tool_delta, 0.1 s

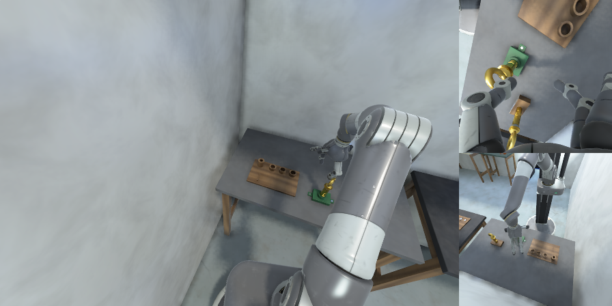R 493 740 589, 0 100 -1, -9 1 100, 74, tips 0 -50 176, 30 125 157, 0 47 178, -30 125 157. Base. Camera 907, 0 73 68, 100 0 0

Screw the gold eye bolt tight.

R477478501499500500499t500500500i500500500m500500500r500500500 B500500500
